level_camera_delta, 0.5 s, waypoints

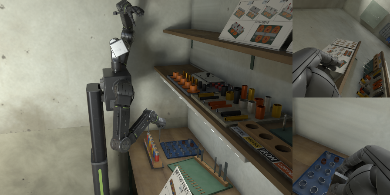R 84 769 1623, -7 88 48, 97 -5 24, 0, tips 13 32 104, 20 45 105, 6 44 105, -9 35 47, -18 35 43. L -56 27 1517, 40 80 -46, -34 59 73, 81, tips 13 10 103, 18 -89 104, 3 -90 105, -11 -90 102, -24 -88 86. Base. Camera 1816, -1 32 95, 100 2 0

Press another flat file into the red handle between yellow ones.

R442488525492507504499t502517493i497493497m499491495r500500500l500500500 L499500501 B500500500
